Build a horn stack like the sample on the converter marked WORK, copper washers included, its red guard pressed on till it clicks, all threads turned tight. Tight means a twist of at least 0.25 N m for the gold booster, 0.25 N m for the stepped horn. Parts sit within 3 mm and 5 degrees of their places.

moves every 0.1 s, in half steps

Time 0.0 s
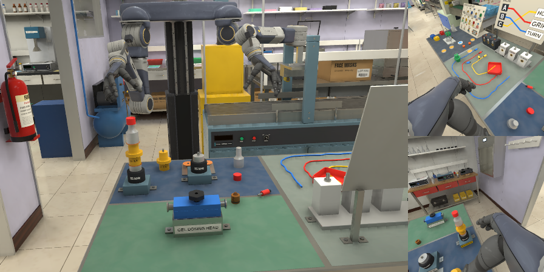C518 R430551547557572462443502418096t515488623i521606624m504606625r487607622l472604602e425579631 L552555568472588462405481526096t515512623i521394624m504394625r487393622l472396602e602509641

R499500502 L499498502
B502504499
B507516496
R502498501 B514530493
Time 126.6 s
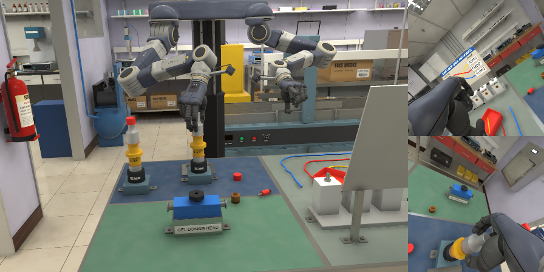C518 R492574515500600500467500406046t515516624i523577625m506578625r490540566l478540558e431544567 L575570536507585449488552585035t516487609i515419610m506456574r491460566l479461559e631530632

R496500502500416500500
R497498500500410500500
R499498502500408500500e436484536
R499498502498416499500
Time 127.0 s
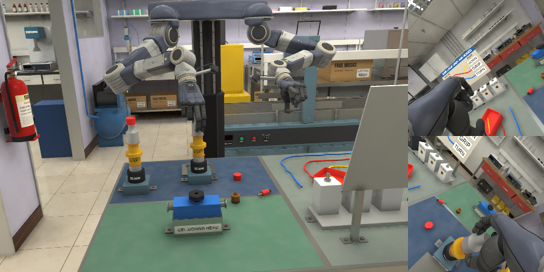C518 R491574515499600500534501406046t515516624i523577625m506578625r490540566l478540559e416542574 L575570536508585449488552585035t516487609i515419610m506456574r491460566l479461559e631530632

R499498502500428497500
R499498502500450497500
R499498502498474499500
R499498502500488500500
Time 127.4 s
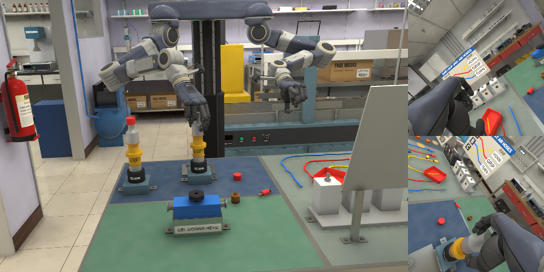C518 R492574515500600500562500422046t515516624i523577625m506578625r490540566l478540559e411540578 L575570536508585449488552585035t516487609i515419610m506456574r491460566l479461559e631530632

hold
hold
Rt500502500i500498500m500498500
Rt500505500i500495500m500495500
Rm500495500
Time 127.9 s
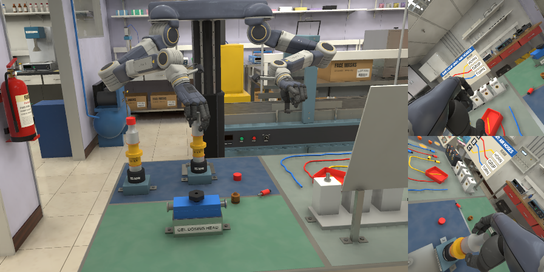C518 R491574515500600500563500422042t515518624i523575625m506575625r490540566l478540559e411540577 L575570536508585449488552585035t516487609i515419610m506456574r491460566l479461559e631530632

Rt500504500i500495500m500495500
Rt500504500i500495500m500495500
Rt500504500i500495500m500495500
Rt500504500i500500499m500499500
Rt500508498i500495499m500496498
Rt502521494i499489497m499490496r500500497l501500498
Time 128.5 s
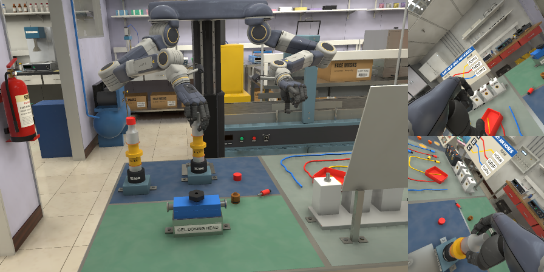C518 R491574515500600500563500422032t515523625i524571625m506570626r490540566l478540559e411540577 L575570536508585449488552585035t516487609i515419610m506456574r491460566l479461559e631530632

Rt503532488i498482495m499484493
Rt503532488m499483493r500500497l501500497
Ri498482495r500500497
Rl501500498
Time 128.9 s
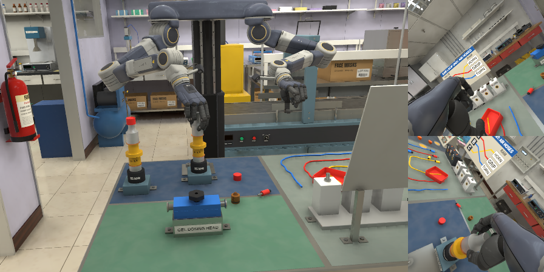C518 R491574515500600500563500422029t515525624i524570625m505569625r490540562l479540556e411540578 L575570536508585449488552585035t516487609i515419610m506456574r490460566l479461559e631530632

Rr500500497l500500498
Ri497482495l500500498
Rr500501497l500500498
R500498503500516500500e504498495
R499498502500540500500m500484494r500501498l500501498
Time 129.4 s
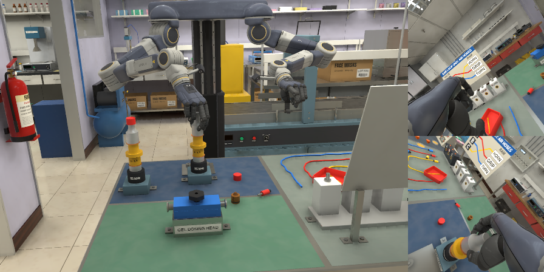C518 R492574515500600500559500419029t514525624i524569625m505569625r490540558l479540553e411540577 L575570536508585449488552585035t516487609i515419610m506456574r491460566l479461559e631530632

R499498502500554500500
R497498500500558500500t508532488m500483494r500501498
R496498499499554502500e529506479
R494498501499548502500t515532488m499482493r500501499l500501499
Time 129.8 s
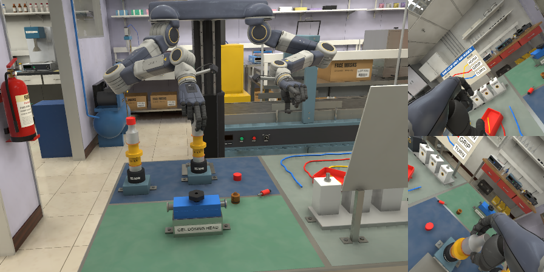C518 R492574515500600500527500404028t506526623i525567625m507569625r490541557l478541552e416542575 L575570536508585449488552585035t516487609i515419610m506456574r491460566l479461559e631530632

R496498502500542500500t517532488i497485495r499502499
R499498504500534500500
R500498503500522500500t520532488i496484495m500485494
hold
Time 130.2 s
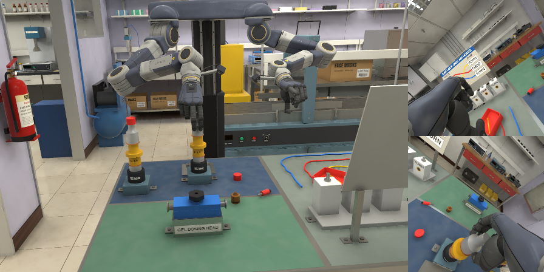C518 R491575515501600499499499400025t504527623i526567625m506567625r490543556l478542551e421544572 L575570536508585449488552585035t516487609i515419610m506456574r491460566l479461559e631530632

Rt523532488i495483494
hold
Rt525533487
R500498503502518501500
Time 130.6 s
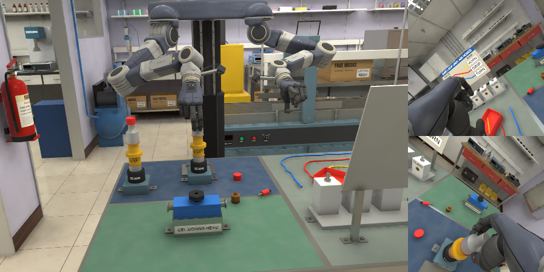C518 R491575515500600500497500400025t505526623i526567625m507567625r490543556l478542551e421544572 L575570536508585449488552585035t516487609i515419610m506456574r491460566l479461559e631530632

R500498503502536501500e530496478
R508498506500532500500
Ri496480493m499492496
R516498502498504499500
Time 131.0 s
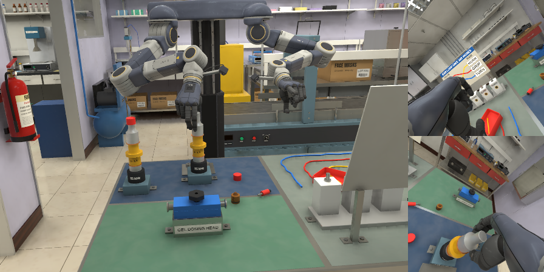C518 R489575515499600500480500402020t510529623i523568625m506560622r490543556l478542551e425544570 L574570536508585449488552585035t516487609i515419610m506456574r491460566l479461559e631530632

Rt520530487m499495498
hold
Rm500497499 Lt500500502i500499503m500500502
Lt502505509i501492510m499498516
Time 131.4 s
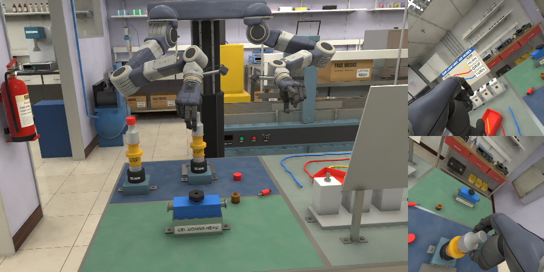C518 R489575515499600500480500402020t510529623i522568625m505559622r490543556l478542551e425544570 L574570536508585449488552585035t515487610i515419611m506456575r491460566l479461559e631530632

Lt503513513i502483513m498486536
Lt499521511i504482510m499455545
Rt508528489i499484495m501494497 Lt498519505i507488504m501443532
Lt499511500i506496501m502460512
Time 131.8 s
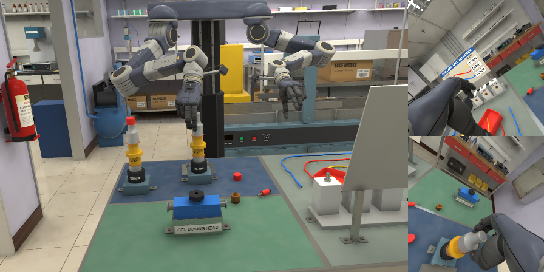C518 R489575515499600500479500402019t509529623i523568625m505559622r490543556l478542551e425544570 L574570536508585449488552585093t516510624i521397625m505407626r491460566l479461559e631530632

Lt499504499i504497499m501478500
Li502497499m500491499
Rt509531489i498480495m500490497 Lm500495500
hold
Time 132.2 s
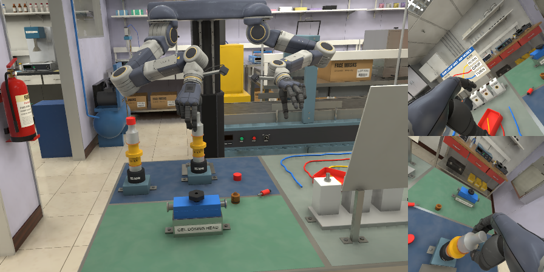C518 R489575515499600500479500402018t508530623i523568626m506558622r490543556l478542551e425544570 L574570536508585449488552585096t515512623i524394624m506394625r491460566l479461559e631530632

hold
R519498502
Rt511531488
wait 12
Rt512531487i498480493m500491495
hold
hold
R520498503501492498500t510525491i498484495m500493496
R520498503501486498500t504510498i499494499m500497499
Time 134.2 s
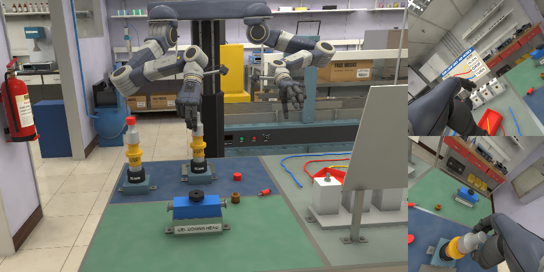C518 R489574515499600500480500402018t508530623i524567626m506558623r490543556l478542551e425544570 L574570536508585449488552585096t515512623i524394624m506394625r491460566l479461559e631530632

Rt500499500i500501500m500501500
Rt500498500i500502500m500502500
Rt500497499i500503499m500504500
R518498504t501497500i500503500m501505501
